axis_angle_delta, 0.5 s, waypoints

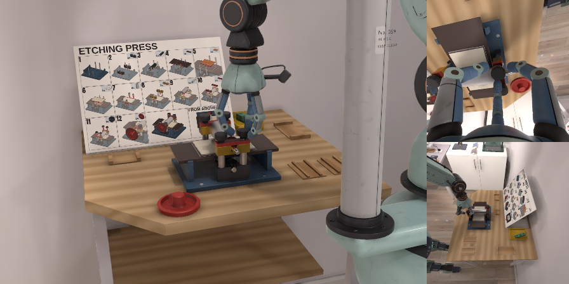R 360 214 129, 0 0 -100, -74 67 0, 38, tips 0 -27 146, 23 14 146, -24 13 146. Base. Camera -558 561 482, 89 -27 -36, -30 -95 -2

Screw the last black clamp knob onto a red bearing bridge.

position: 0.0 0.0 -0.4; rotation: 0.00 0.00 1.00 61.1; gripper: 2.8; thumb: 0.0 0.6 0.0; index: -0.5 -0.3 0.0; middle: 0.6 -0.3 0.0
base: 0.0 0.0 0.0
